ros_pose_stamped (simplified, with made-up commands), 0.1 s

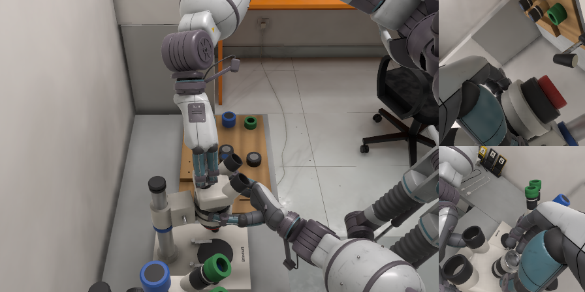R 648 218 1188, 2 0 -100, -9 100 0, 48, tips 19 24 153, 34 93 154, 9 92 155. L 621 214 1066, 99 -4 10, 4 100 0, 81, tips 21 -7 153, 34 -109 155, 10 -109 155. Base. Camera 618 868 1893, 0 -71 -70, -100 1 0
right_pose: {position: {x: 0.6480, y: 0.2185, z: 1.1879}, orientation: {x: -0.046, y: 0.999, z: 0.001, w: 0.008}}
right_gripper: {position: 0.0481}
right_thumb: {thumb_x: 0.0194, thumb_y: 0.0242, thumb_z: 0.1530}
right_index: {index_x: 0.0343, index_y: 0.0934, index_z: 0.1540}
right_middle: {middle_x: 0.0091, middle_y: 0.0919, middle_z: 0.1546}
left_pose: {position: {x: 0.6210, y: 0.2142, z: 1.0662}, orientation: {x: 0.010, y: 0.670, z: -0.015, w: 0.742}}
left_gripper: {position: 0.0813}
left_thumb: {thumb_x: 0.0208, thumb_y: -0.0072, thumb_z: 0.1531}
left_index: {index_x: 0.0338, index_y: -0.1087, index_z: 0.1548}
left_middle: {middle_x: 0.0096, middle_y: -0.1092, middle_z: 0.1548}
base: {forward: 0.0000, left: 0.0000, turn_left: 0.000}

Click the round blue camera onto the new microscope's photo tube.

right_pose: {position: {x: 0.6479, y: 0.2184, z: 1.1878}, orientation: {x: -0.047, y: 0.999, z: 0.001, w: 0.008}}
right_gripper: {position: 0.0464}
right_thumb: {thumb_x: 0.0208, thumb_y: 0.0244, thumb_z: 0.1531}
right_index: {index_x: 0.0338, index_y: 0.0913, index_z: 0.1550}
right_middle: {middle_x: 0.0090, middle_y: 0.0921, middle_z: 0.1545}
left_pose: {position: {x: 0.6213, y: 0.2144, z: 1.0662}, orientation: {x: 0.011, y: 0.670, z: -0.014, w: 0.742}}
left_gripper: {position: 0.0667}
left_thumb: {thumb_x: 0.0210, thumb_y: -0.0349, thumb_z: 0.1511}
left_index: {index_x: 0.0331, index_y: -0.0964, index_z: 0.1547}
left_middle: {middle_x: 0.0095, middle_y: -0.0967, middle_z: 0.1536}
base: {forward: 0.0000, left: 0.0001, turn_left: 0.000}
